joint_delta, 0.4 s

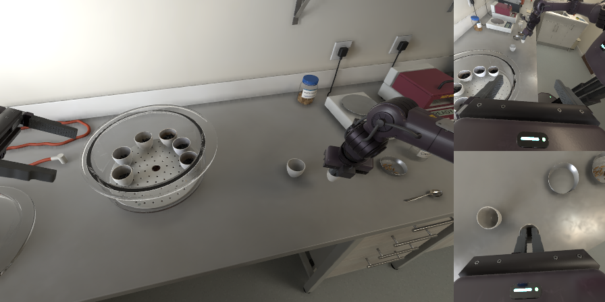R joints 61 75 -70 99 -69 -22 -46, 501 -438 98, 30 -15 -94, -45 -89 0, 9. L joints 93 70 -78 95 -72 56 -133, 475 203 362, -7 -86 -50, -99 1 13, 110. Torso joints 845. Camera 133 -18 658, 68 -15 -72, -22 -98 0

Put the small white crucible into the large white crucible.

R545375508410451495432509 L500501501502501500501500
